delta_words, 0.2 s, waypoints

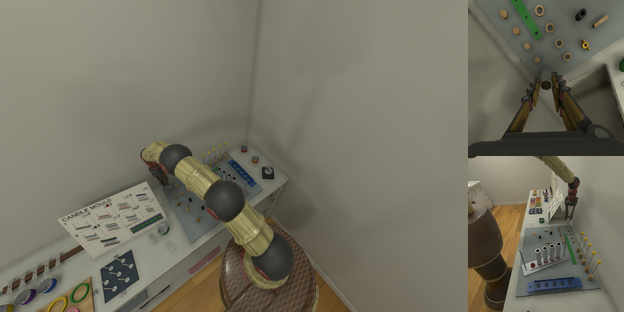R -462 928 565, 1 100 0, 8 0 -100, 25. Base. Camera 1057, 0 76 65, 100 -1 0

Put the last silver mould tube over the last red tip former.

R right 0 tipaway 0 close 7 B500500500
